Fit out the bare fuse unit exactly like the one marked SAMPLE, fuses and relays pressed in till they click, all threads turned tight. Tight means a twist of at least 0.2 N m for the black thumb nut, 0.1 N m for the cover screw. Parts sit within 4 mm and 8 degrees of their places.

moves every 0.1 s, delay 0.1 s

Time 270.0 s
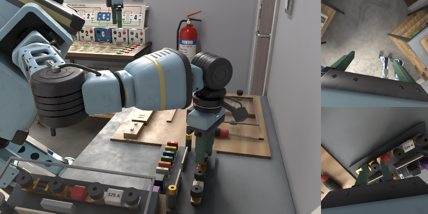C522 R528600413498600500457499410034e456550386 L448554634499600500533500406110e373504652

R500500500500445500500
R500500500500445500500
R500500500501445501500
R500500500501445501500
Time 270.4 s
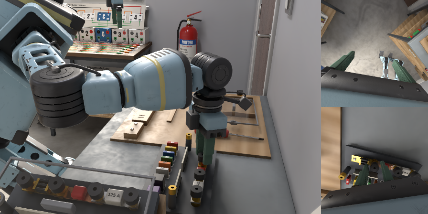C522 R527600413498600500537500407034e456550386 L448554634499600500533500406110e373504652

R500501500501445501500e499497499
R500501500501445500500
R500499500501445500500
R500500500500445500500
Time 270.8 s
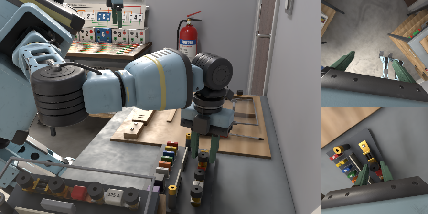C522 R527601413498600500593502464034e456549386 L448554634499600500533500406110e373504652

R500500500500445500500
R500500500501445501500
R500500500501445501500
R500500500501445501500
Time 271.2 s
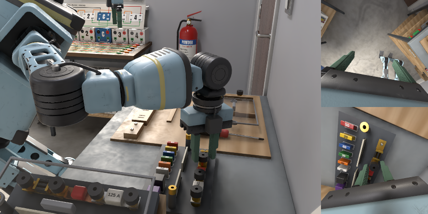C522 R527600413498600499590502544034e456549386 L448554634499600500533500406110e373504652

R500500500500445500500
R500500500500446500500
R500500500501446501500
R500500500501449501500
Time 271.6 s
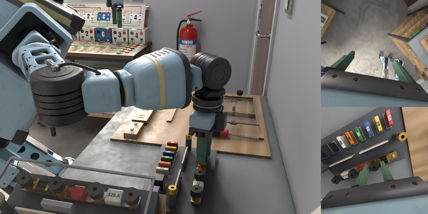C522 R527601413499600499529502596034e456549386 L448554634499600500533500406110e373504652

R500500500500467500500
hold
hold
hold
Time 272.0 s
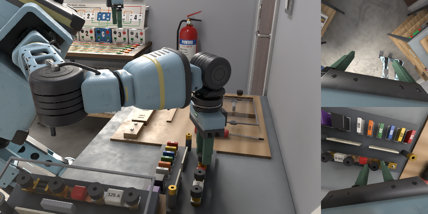C522 R527600413499600499480501598034e456549386 L448554634499600500533500406110e373504652

R500500500500523500487
R500500500500546500500
R500500500500554499500
R500500500500554499500
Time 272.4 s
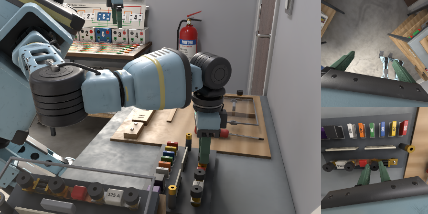C522 R527600413499600499514501599024e456549386 L448554634499600500533500406110e373504652

R500500500500555499500
R501500500500555499496
R501500501500555499500
R501500501499555499500
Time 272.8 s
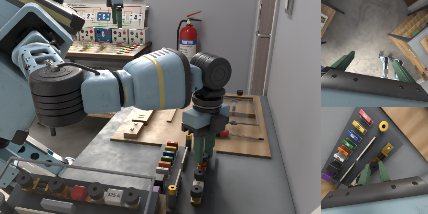C522 R527600413499600499582501558024e456549386 L448554634499600500533500406110e373504652

R501500501499555499500
R501500501500555498500
R502500501500555498500
R502500501500555498500
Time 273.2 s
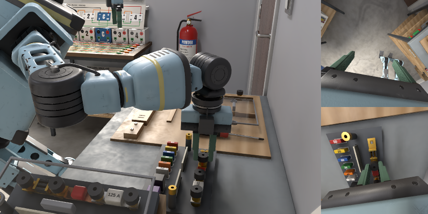C522 R527600413499600499598501479024e455549386 L448554634499600500533500406110e373504652

R502500501499555498500e501496499
R502500501499555498500
R503500501499555498500
R503500500499555498500
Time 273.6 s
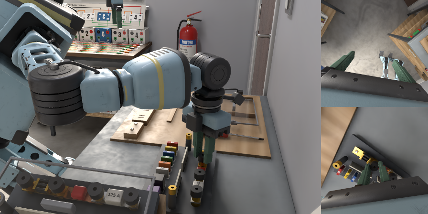C522 R527600413498600499551500414024e455548386 L448554634499600500533500406110e373504652

R503500500499555498500
R503500500499555498500
R503500500499555498500
R503500499498555498500
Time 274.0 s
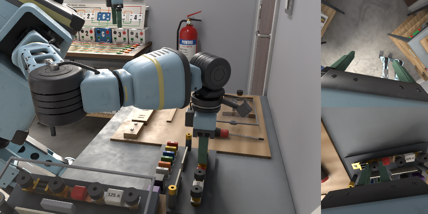C522 R527601413498600500472499404024e456549386 L448554634499600500533500406110e373504652

R503500499498555498500
R503500499499555499500
R502500499499555499500
R502500499499555499500
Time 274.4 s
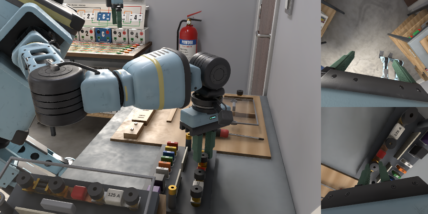C522 R527601413498600499411498455024e456549386 L448554635499600500533500406110e373504652

R502500499499555499500
R502500499499555498500
R502500499499555498500
R501500499499551499500
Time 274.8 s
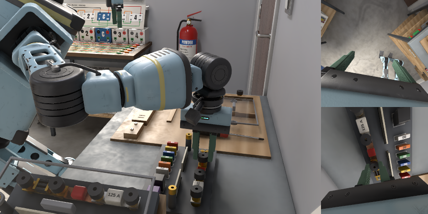C522 R527601413498600499406499535024e456549386 L448554635499600500533500406110e373504652

R501500499499532499500
R501500499499512499500
hold
hold
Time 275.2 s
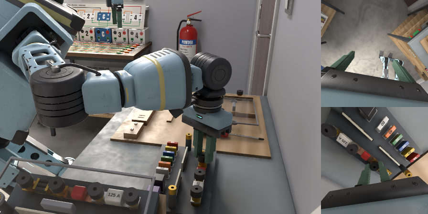C522 R527601413498600499434499575024e456549386 L448554635499600500533500406110e373504652

R501500499500478500510
R501500499500456500500
R501500499500447500500
R500500500501446500500
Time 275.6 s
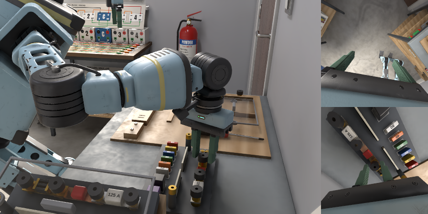C522 R527601413499600499414499551034e456550386 L448554634499600500533500406110e373504652

R500500500501446500500
R500500500501447500500
R500500500500447501500
R500500500500447501500
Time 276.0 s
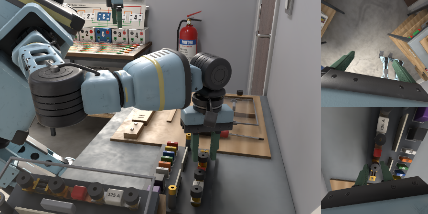C522 R528601413499600500404499474034e456549386 L448554634499600500533500406110e373504652

R500500501501447500500
R500500500501447500500e500496499
R500500500501447501500
R500499500501447501500
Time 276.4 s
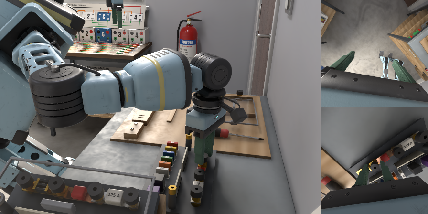C522 R527601413499600500451499413034e456549386 L448554634499600500533500406110e373504652

R499500500501447501500
R500500500501447500500
R500500500501447500500
R500500500500447500500
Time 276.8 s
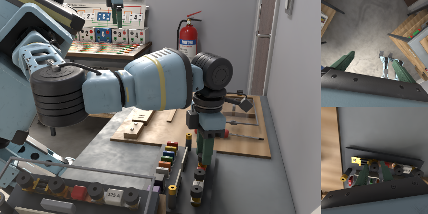C522 R527600413498600500528501404034e456549386 L448554634499600500533500406110e373504652

R500500500500446500500
R500500500501446501500
R500500500501447501500
R500500500501447501500
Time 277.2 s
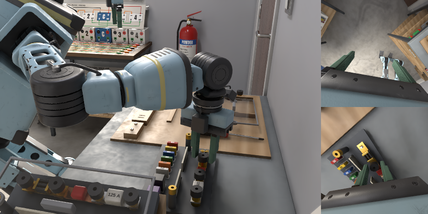C522 R527600413498600500589502454034e456549386 L448554634499600500533500406110e373504652

R500500500501447501500
R500500500501447500500
R500500500501447500500
R500500500500451501500
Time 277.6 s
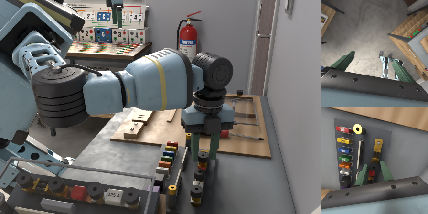C522 R527600413498600499595502531034e456550386 L448554634499600500533500406110e373504652

R500501500500469501500
R500500500500488500500
hold
R500500500
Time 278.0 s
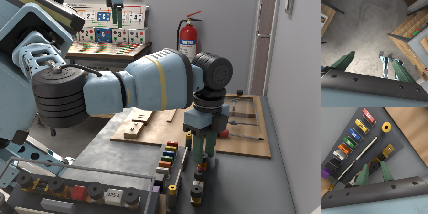C522 R527601413498600499570502571034e456550386 L448554634499600500533500406110e373504652

R500500500500504500486
R500500500500523500500
R501500500500542499500
R501500500499551499500
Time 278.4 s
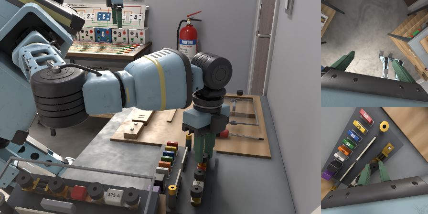C522 R527600413498600499579503561024e456550386 L448554634499600500533500406110e373504652

R501500501499553499500
R501500501499554498500e500496499
R501500501499554498500
R501500501499553498500
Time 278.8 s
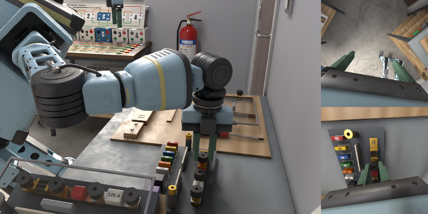C522 R527601413497600499599502488024e456549386 L448554634499600500533500406110e373504652

R502500501499553499500
R502500501499554499500
R502500500499554498500
R502500500498553498500
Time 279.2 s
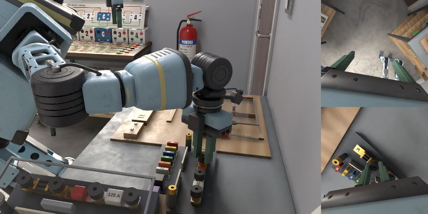C522 R527601413497600499560501420024e456549386 L448554634499600500533500406110e373504652

R502500500498553498500
R502500500498553498500
R502500500498553498500
R502500500498554498500
